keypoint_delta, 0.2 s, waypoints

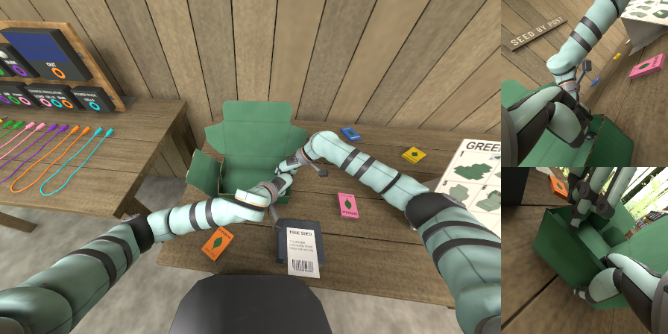R 133 542 362, 3 100 0, -100 3 4, 4, tips 14 32 104, 19 47 105, 4 48 104. L 120 475 283, 31 89 34, -60 46 -66, 0, tips 18 -37 68, 14 -43 105, 5 -37 62. Base. Head 0 44. Camera 559, 0 79 61, 100 0 0

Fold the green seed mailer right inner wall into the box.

R501508501496500499505500499t501517493i499489496m500497499 L503512503496503497496503497t500500500i501505497m500500500 B500500500
